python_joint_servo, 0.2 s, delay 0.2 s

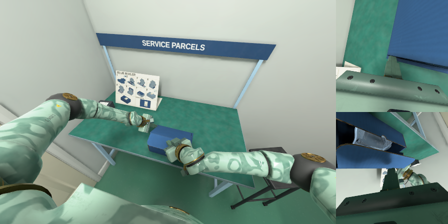R joints 63 17 -104 109 23 -63 91, 389 98 205, 53 58 -62, -73 68 2, 0. L joints 76 40 -126 73 -36 4 65, 548 241 95, 49 -43 -76, -84 1 -54, 0. Torso joints 473. Base. Head 16 45. Camera 107 22 713, 68 20 -70, 28 -96 0
right.servo_j([1.105, 0.291, -1.815, 1.907, 0.404, -1.095, 1.581])
right.gripper.move(0.000)
left.servo_j([1.326, 0.695, -2.196, 1.270, -0.636, 0.071, 1.132])
left.gripper.move(0.000)
torso.move(0.473)
base.move(0.000, 0.000, 0.000)
head.move(0.280, 0.780)

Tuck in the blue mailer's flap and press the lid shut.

right.servo_j([1.090, 0.117, -1.812, 1.733, 0.430, -1.109, 1.583])
left.servo_j([1.327, 0.693, -2.198, 1.270, -0.635, 0.071, 1.134])
head.move(0.278, 0.780)
